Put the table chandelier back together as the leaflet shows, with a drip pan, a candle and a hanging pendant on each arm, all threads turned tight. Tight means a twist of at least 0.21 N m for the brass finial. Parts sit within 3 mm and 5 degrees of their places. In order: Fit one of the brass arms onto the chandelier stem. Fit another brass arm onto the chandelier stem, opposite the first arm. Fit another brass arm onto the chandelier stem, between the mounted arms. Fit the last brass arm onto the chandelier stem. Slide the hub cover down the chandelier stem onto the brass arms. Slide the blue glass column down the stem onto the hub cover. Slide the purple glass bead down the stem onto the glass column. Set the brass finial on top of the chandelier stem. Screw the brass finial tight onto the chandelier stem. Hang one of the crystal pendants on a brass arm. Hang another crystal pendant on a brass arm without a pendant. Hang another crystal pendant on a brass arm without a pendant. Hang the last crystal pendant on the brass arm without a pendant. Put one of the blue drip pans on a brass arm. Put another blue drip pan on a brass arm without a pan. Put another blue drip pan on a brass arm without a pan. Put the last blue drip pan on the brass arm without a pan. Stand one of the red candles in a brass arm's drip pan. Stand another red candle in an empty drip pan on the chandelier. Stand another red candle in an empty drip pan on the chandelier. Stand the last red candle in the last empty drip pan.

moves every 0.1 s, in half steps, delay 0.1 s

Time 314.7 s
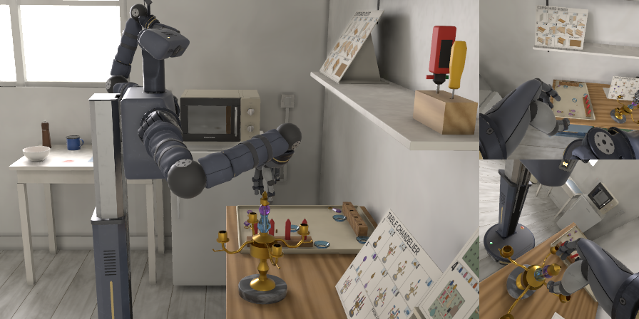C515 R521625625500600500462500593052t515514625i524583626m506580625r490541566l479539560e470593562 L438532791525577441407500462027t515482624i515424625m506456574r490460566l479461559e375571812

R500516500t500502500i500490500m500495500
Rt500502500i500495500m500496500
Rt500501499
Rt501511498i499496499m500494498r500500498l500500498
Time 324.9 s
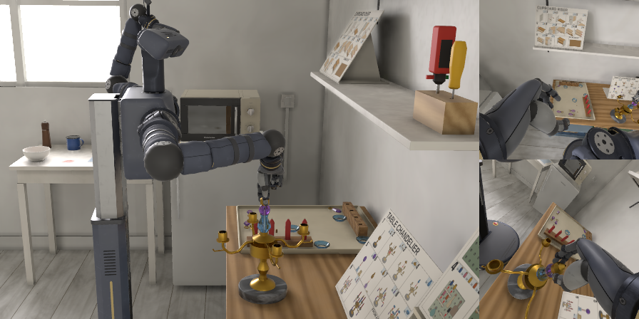C515 R521628625500600500505500600018t511530623i525561625m506565625r490543556l478542551e457580558 L437532791525577441407500462027t515482624i515424625m506456574r490460566l479461559e375571812

hold
Rt513525491
Rt507513497i498495499m500493498
R504498500t499500500i500499500m500499500
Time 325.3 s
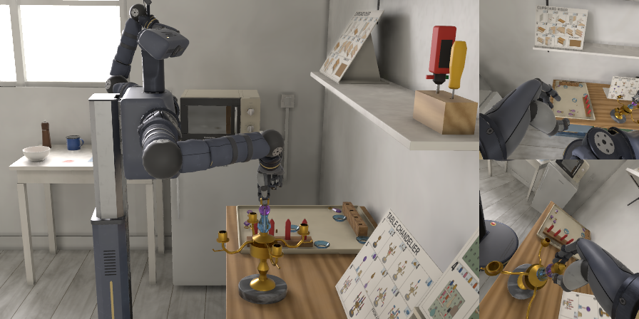C515 R521628625500600500507500600019t512529624i525561624m506565625r490543556l478542551e457580558 L437532791525577441407500462027t515482624i515424625m506456574r490460566l479461559e375571812

Rt499499500i500502500m500501500
R504500500t499498500i500502500m500503500
R502500499500502500500t500497500i500503500m500504500
Rt501492500i500508500m500508500r500499502l500499501
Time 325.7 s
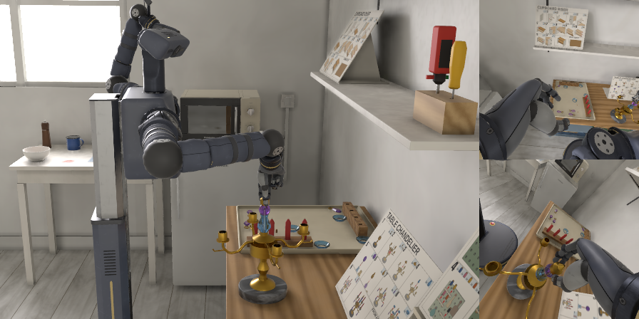C515 R521627625500600500508500600025t511526624i525564625m506568625r490543556l478542551e457579558 L438532791525577441407500462027t515482624i515424625m506456574r490460566l479461559e375571812

Rt503493500i500510500m500505500r500500504l500500503
Rt503496500i499507500r500499504l500499503
Rt503499500r500498507l501498506
Rm501500500r500498505
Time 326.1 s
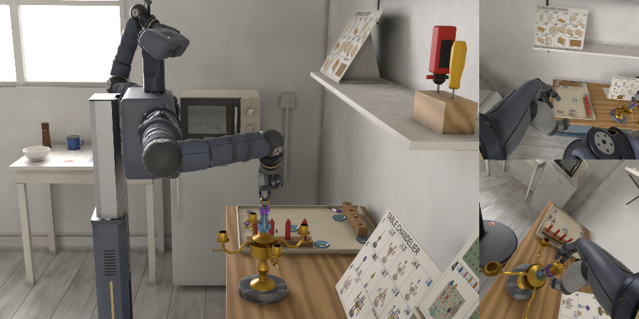C515 R521627625500600500508500600038t513520624i525573625m506573625r490542560l478541554e457579558 L438532791525577441407500462027t515482624i515424625m506456574r490460566l479461559e375571812

Rr500499504l500500503
Rr500500502l500500502
Rr500500502
Rt500501500
hold
R500490500
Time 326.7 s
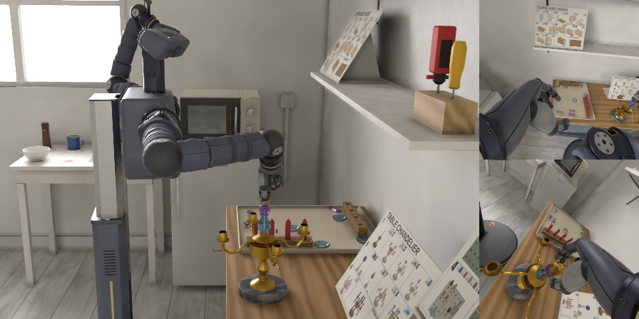C515 R521627625500600500508500600038t515520624i524573625m507573625r490540566l478539559e457579558 L438532791525577441407500462027t515482624i515424625m506456574r490460566l479461559e375571812

R500470500
R497450495500504500500
R491436489501510502500
R480422477501520506500
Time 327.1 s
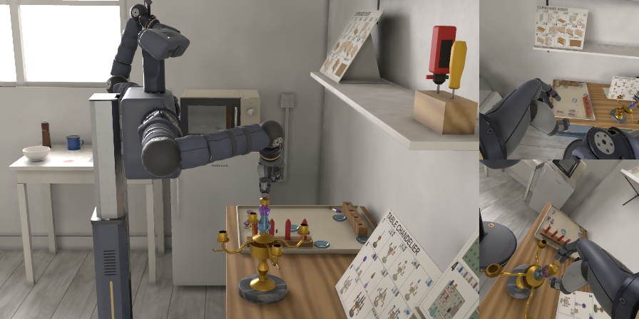C515 R521620624500600500511500599037t515520624i524573625m507573625r490540566l478539559e456578558 L438532791525577441407500462027t515482624i515424625m506456574r490460566l479461559e375571812

R471408464500530509500e444444502
R464400456503534510500e432444506
R460396453504536511500e428446510
R461396451505538513500
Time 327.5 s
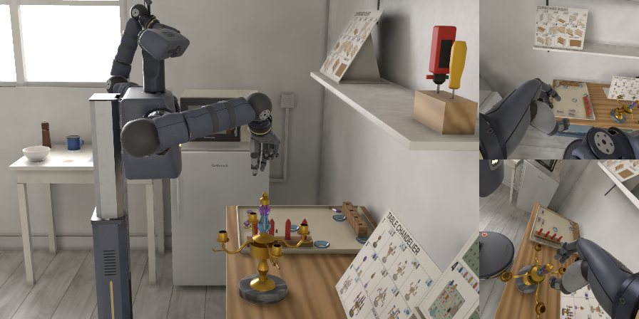C515 R514599616494600502533500595037t515521624i524573625m507573625r490540566l478539559e444567558 L438532791525577440407500462027t515482624i515424625m506456574r490460566l479461559e375571812

R464396451507540512500
R462396452507538512500
R461396451506538510500
R461396451508538510500e464482513
